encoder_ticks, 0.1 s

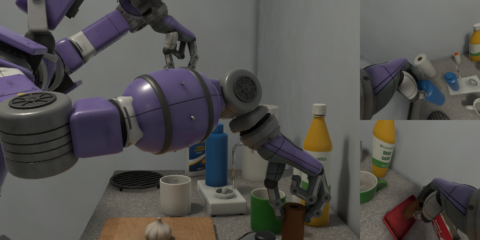R joints 95 67 -58 96 61 -67 34, 592 -362 102, 0 0 -100, 100 -9 0, 27, tips 15 25 124, 24 67 125, 7 67 126, -10 43 56. L joints 155 30 -86 119 91 -108 109, 435 69 311, -1 0 -100, -91 -42 1, 24, tips 15 -26 124, 24 -65 126, 6 -65 125, -10 -43 55. Torso joints 355. Base. Camera 365 -1027 371, 6 98 -17, 100 -6 -1
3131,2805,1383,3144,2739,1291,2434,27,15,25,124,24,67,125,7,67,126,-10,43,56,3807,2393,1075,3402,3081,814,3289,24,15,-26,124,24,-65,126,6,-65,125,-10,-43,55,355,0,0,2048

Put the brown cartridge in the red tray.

3114,2805,1379,3143,2728,1310,2441,11,17,51,115,22,54,121,6,53,120,-10,43,56,3807,2393,1075,3401,3082,813,3289,9,18,-48,117,22,-51,121,6,-57,122,-10,-42,56,355,0,0,2048
